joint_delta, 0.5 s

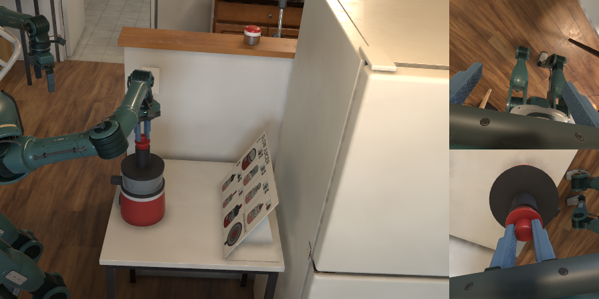R joints 116 44 -103 93 -71 95 136, 481 -225 335, 0 0 -100, -100 -2 0, 22. L joints 133 48 -96 121 -52 97 -106, 311 167 401, 0 0 -100, 0 -100 0, 110. Torso joints 395. Base. Camera -221 -1457 1260, 54 63 -56, 79 -61 9

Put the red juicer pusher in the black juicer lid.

R483507494515485480505478 B500500500
